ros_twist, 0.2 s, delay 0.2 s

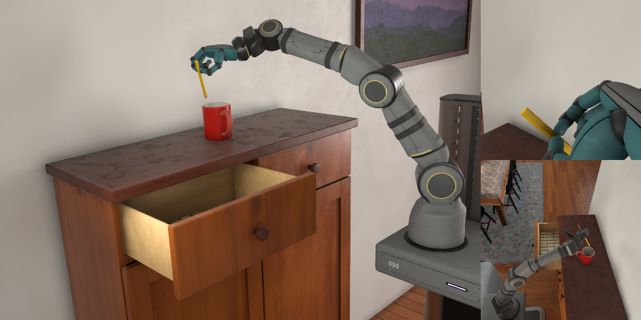R 379 -498 1366, 76 -3 -65, 21 -93 30, 0, tips 14 30 90, 16 45 92, 5 38 54. Camera 1201 556 1520, -64 -71 -28, -73 68 -5

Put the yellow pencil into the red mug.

twist: {linear: {x: -0.039, y: -0.052, z: 0.033}, angular: {x: 0.30, y: -0.41, z: -0.45}}
gripper: {position: 0.000}
thumb: {thumb_x: 0.000, thumb_y: 0.000, thumb_z: 0.000}
index: {index_x: 0.000, index_y: 0.000, index_z: 0.000}
middle: {middle_x: 0.000, middle_y: 0.000, middle_z: 0.000}
